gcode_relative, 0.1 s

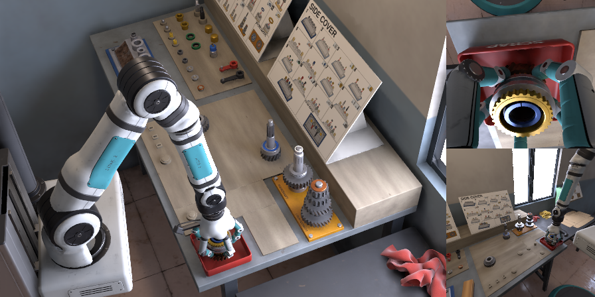R 393 113 838, 4 3 -100, 74 67 5, 59, tips 0 -36 146, 36 -12 146, 23 31 146, -22 31 145, -36 -11 146. Base. Camera 295 -975 2407, 8 67 -74, 98 -18 -6

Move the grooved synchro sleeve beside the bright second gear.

G91 G1 X0.2 Y-0.2 Z3.0 A0.0 B0.0 C0.0 S43.6
M100 (index) -1.1 0.0 -1.0
M100 (little) 1.1 0.0 0.0
